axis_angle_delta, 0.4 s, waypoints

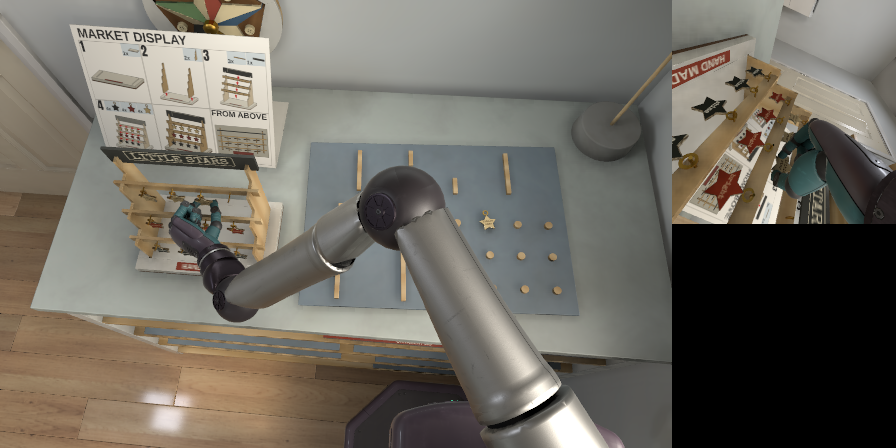R 480 550 167, 96 2 -29, -1 100 3, 9, tips 15 27 124, 16 59 126, 7 44 66, -10 41 60, -21 41 54. Base. Camera 122 230 988, 38 7 -92, 9 -100 -4

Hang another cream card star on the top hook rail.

position: 0.2 0.1 -0.2; rotation: 0.05 1.00 0.06 0.6; gripper: 0.0; thumb: 0.1 0.6 -0.1; index: 0.1 -0.7 -0.2; middle: 0.0 0.0 0.0; ring: 0.0 -0.1 0.1; little: 0.1 -0.1 0.1
base: 0.0 0.0 0.0
